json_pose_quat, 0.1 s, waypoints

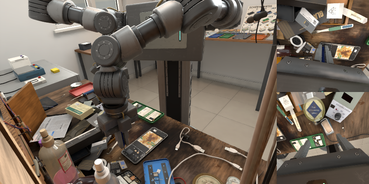R 370 -140 92, 0 0 -100, -41 -91 0, 88. L 588 -19 43, 0 0 -100, -87 50 -1, 8. Base. Camera 912 215 425, -80 -39 -47, -38 92 -11
{"right": {"position": [0.370, -0.140, 0.092], "rotation": [0.001, -0.978, 0.208, 0.000], "gripper": 0.088}, "left": {"position": [0.588, -0.019, 0.043], "rotation": [0.001, -0.501, 0.865, -0.003], "gripper": 0.008}, "base": [0.000, 0.000, 0.000]}

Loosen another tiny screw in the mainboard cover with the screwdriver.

{"right": {"position": [0.371, -0.139, 0.092], "rotation": [0.001, -0.979, 0.202, 0.001]}, "left": {"position": [0.588, -0.019, 0.040], "rotation": [0.001, -0.617, 0.787, -0.003], "gripper": 0.000}, "base": [0.000, 0.000, 0.001]}
